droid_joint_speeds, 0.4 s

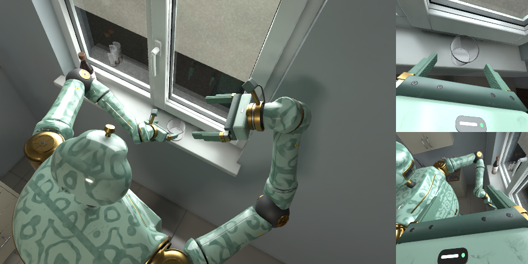R joints 90 23 -29 89 -91 120 -61, 328 -67 633, -35 81 -46, 92 39 -2, 110. L joints 85 43 -122 120 38 -80 -44, 468 191 127, 73 0 -69, 7 -99 7, 110. Torso joints 722. Camera -29 -257 1191, 47 26 -84, 63 -76 12

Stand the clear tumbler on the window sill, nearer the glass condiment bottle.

[0.00, 0.00, 0.00, 0.00, 0.00, 0.00, 0.00, 0.00, -0.09, -0.23, 0.02, -0.27, 0.19, -0.15, 0.03, 0.00, 0.000]
